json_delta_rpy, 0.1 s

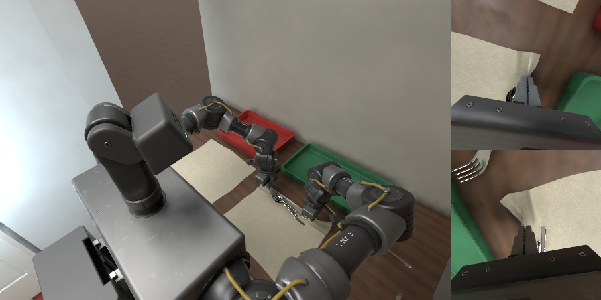R 562 -117 865, 13 0 -99, -99 -1 -13, 2. L 561 114 866, 14 0 -99, 99 1 14, 2. Base. Camera 8 -310 1755, 45 58 -68, 73 -67 -9

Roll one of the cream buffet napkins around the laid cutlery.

{"right": {"position": {"x": -5.6, "y": -0.6, "z": 0.6}, "rotation": {"roll": 0.0, "pitch": -1.1, "yaw": 0.0}, "grip": 0.00}, "left": {"position": {"x": -4.3, "y": 0.1, "z": 1.0}, "rotation": {"roll": 0.1, "pitch": -1.2, "yaw": 0.0}, "grip": 0.00}}
